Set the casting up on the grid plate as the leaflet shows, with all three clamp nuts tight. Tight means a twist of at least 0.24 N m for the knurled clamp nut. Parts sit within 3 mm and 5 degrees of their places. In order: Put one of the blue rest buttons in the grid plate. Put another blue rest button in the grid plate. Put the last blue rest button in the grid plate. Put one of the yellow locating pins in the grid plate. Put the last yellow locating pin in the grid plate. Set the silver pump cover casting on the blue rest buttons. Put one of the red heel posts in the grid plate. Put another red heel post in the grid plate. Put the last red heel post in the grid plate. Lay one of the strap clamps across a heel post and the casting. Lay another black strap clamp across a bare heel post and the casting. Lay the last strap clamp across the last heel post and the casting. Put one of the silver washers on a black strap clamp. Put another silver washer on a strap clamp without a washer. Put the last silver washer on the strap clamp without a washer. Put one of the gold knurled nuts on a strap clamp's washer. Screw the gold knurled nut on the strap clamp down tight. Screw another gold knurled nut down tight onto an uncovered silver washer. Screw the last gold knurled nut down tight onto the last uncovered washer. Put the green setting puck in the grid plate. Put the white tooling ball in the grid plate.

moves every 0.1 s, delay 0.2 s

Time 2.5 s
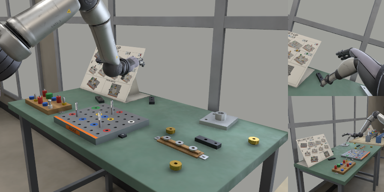C516 R483556539502560580571443541081t513490603i518589604m503590605r489590602e458487447

R468491522485512497500e502508506
R471495515480510496500e501507507
R473500509477508496500e500507507
R473503504474505497500e499506507
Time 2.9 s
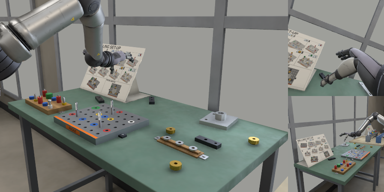C516 R472553547514570570576447538081t513490603i518589604m503590605r489590602e458490449

R471505499473502499500e499506506
R469505496472499500500e499505506
R466506494472495502500e499505506
R465506492473492503500e499504505
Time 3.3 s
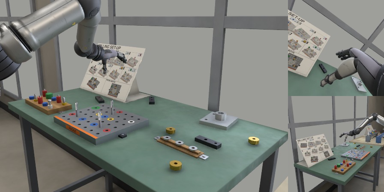C516 R464555547518586548577457548081t513490603i518589604m503590605r489590602e458492451

R464505491475490504500e499504505
R465503490477489505500e499504505
R466502490479488505500e499503504
R468500491482488505500e499503504
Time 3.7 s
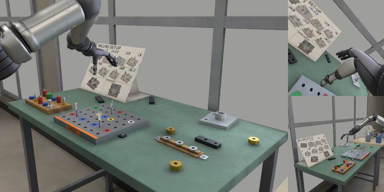C516 R452557544510597521573478565081t513490603i518589604m503590605r489590602e458493453

R471499492484488505500e500503503
R475498493487490505500
R480498494490491505500
R484498495493493504500
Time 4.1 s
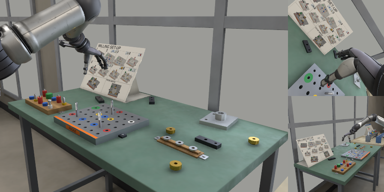C516 R444557541504600507565493575081t513490603i518589604m503590605r489590602e458494454

R489498496
hold
R497499499499499500500
hold
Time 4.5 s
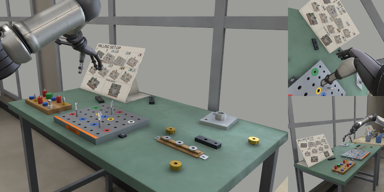C516 R440557540500600501561500579081t513490603i518589604m503590605r489590602e458494454

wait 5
R498499499
hold
hold
hold
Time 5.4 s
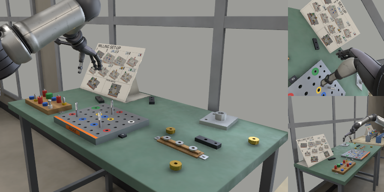C516 R440557540500600500561500580081t513490603i518589604m503590605r489590602e457494454

R499499500
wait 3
Ri501500500r500493501
Rm501500500r500468497
Ri502500500m502500500r501447476
Rr502454458
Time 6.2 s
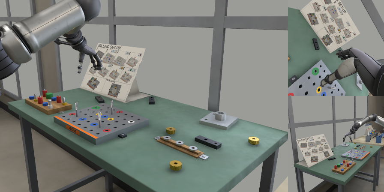C516 R440557540500600500561500580081t513490603i518589604m503590605r490586603e457494454

Rr502475461
Rr501494477
hold
Rr500500495
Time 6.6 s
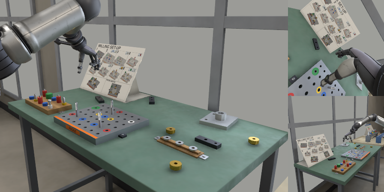C516 R440557540500600500561500580081t513490603i520589604m505590605r491533563e457494454

R499503500t500508501i500489501m500492500
R499511500t500512501i500485501m500488500
R499517500t500513501i500487500m500488500r500501499
R499520500t500512500i500489500m500488500
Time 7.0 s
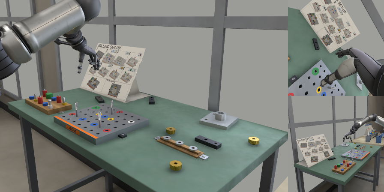C516 R440558540500600500561500580073t513496604i520579606m505583605r492533556e457494454

R498517500t500512500i500488500m500488500
Rt500513500i500488500m500488500
Rt500511500i500495500m500489500
R499501499t500504500i500496500m500495500
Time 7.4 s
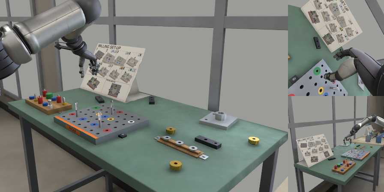C516 R440563540500600500561500580047t513509605i520567605m505570605r492534556e458496456

Rt500503500m500496500
hold
Rt501513497i499493498m500493498r500500498
Rt500505499i500497499m500497499r500500499 B498503502
